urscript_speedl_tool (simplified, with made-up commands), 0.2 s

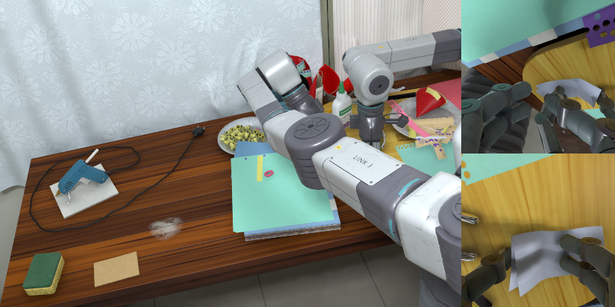R 212 871 1007, 0 100 1, -12 1 -99, 41, tips 0 -29 145, 12 29 146, -12 29 146. L 124 819 988, 45 81 -38, 49 13 86, 13, tips 0 16 146, 12 -15 146, -12 -15 146. Camera 917, -9 62 78, 99 14 0

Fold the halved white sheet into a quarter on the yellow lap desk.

right: speedl(in_tool([0.004, 0.007, 0.001, -0.07, 0.04, -0.01]), a=5)
right: rq_move(188)
right: set_thumb([0.000, 0.014, -0.005])
right: set_index([0.000, -0.006, 0.000])
right: set_middle([0.000, -0.011, 0.000])
left: speedl(in_tool([0.000, 0.000, 0.000, 0.00, 0.00, 0.00]), a=5)
left: rq_move(227)
left: set_thumb([0.000, 0.000, 0.000])
left: set_index([0.000, 0.000, 0.000])
left: set_middle([0.000, 0.000, 0.000])
